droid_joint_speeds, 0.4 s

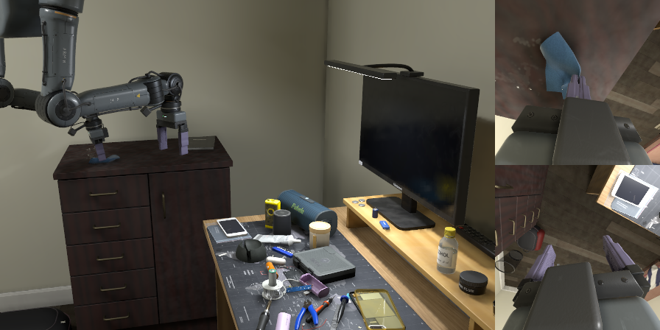R joints -15 -3 4 114 -10 -99 5, 345 -250 148, 0 0 -100, 0 -100 0, 94. L joints -11 -1 6 90 -15 -71 -16, 376 254 20, 13 -6 -99, -39 -92 0, 2. Torso joints 668. Base. Camera -631 -1496 550, 70 66 -28, 68 -73 -2

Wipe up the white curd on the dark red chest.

[0.00, 0.00, 0.00, 0.00, 0.00, 0.00, 0.00, 0.00, 0.00, -0.08, 0.21, 0.21, -0.16, -0.21, -0.05, 1.00, 0.000, 0.000, 0.000, 0.000]
